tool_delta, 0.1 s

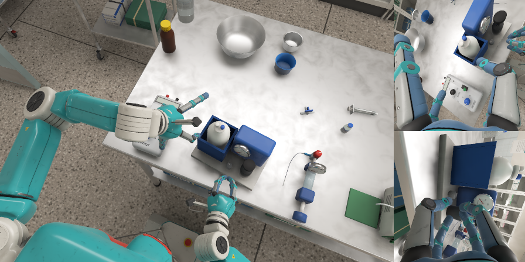R 84 849 177, 25 40 88, 75 -65 8, 22, tips 0 -27 124, 9 0 124, 0 8 123, -27 0 123. L -38 676 300, 44 82 36, 64 0 -77, 84, tips 0 49 123, 96 0 109, 0 -49 123, -96 0 109. Camera 929, -1 93 38, 100 1 0

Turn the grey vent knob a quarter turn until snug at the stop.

R507505478496495503499t500500500i500500500m500500500r500500500 L500500500500500500501t500500500i500500500m500500500r500500500
